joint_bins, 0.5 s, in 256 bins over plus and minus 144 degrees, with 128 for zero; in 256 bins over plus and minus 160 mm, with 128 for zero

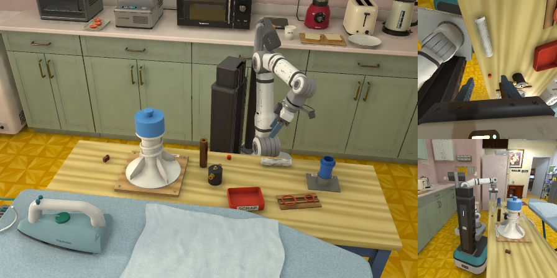R joints 48 -23 110 -23 103 114, 133 -208 170, -41 -11 -91, 26 -97 0, 62. Torso joints 124. Base. Camera 470 -1518 1028, -35 75 -57, 90 44 2

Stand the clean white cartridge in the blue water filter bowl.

128 128 128 128 128 128 143 128 209 132 135
